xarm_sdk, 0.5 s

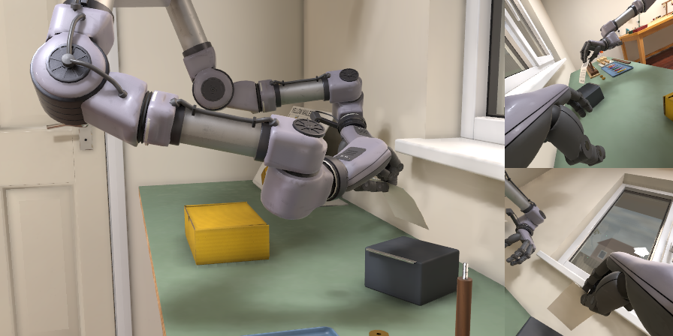R 438 -235 1001, 67 49 -56, 45 33 83, 0, tips 15 40 124, 21 54 125, 5 52 125, -12 41 61, -27 39 55. L 444 77 940, -18 -26 -95, -24 95 -21, 62, tips 15 -8 124, 24 -86 125, 5 -85 125, -11 -40 66, -27 -38 59. Base. Camera 187 -1172 1180, 4 99 -16, 100 -4 -1
right.set_servo_cartesian([437.8, -235.2, 1000.9, 124.2, -0.1, 126.3])
right.set_gripper_position(0)
right.move_thumb(15.4, 40.2, 123.7)
right.move_index(21.0, 53.8, 124.6)
right.move_middle(5.0, 51.7, 125.3)
right.move_ring(-11.5, 41.1, 61.0)
right.move_little(-27.3, 38.6, 54.5)
left.set_servo_cartesian([443.7, 76.7, 940.4, -167.5, -13.6, -168.8])
left.set_gripper_position(553)
left.move_thumb(15.0, -8.2, 124.1)
left.move_index(24.0, -85.8, 125.3)
left.move_middle(5.0, -85.5, 125.2)
left.move_ring(-11.3, -40.3, 65.8)
left.move_little(-27.1, -37.7, 59.4)
base.move(0.0, 0.0, 0.0)

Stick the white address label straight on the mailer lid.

right.set_servo_cartesian([438.3, -236.6, 1000.8, 124.1, -0.1, 126.3])
right.set_gripper_position(5)
right.move_thumb(15.4, 42.2, 122.7)
right.move_index(21.0, 52.5, 124.3)
right.move_middle(5.0, 50.6, 125.0)
right.move_ring(-11.4, 41.2, 61.0)
right.move_little(-27.3, 38.6, 54.4)
left.set_gripper_position(558)
left.move_thumb(15.1, -8.2, 124.1)
left.move_index(24.1, -86.4, 124.5)
left.move_middle(5.0, -85.6, 125.2)
left.move_ring(-11.4, -40.3, 65.3)
left.move_little(-27.3, -37.5, 58.7)
base.move(-0.2, 0.2, 0.0)
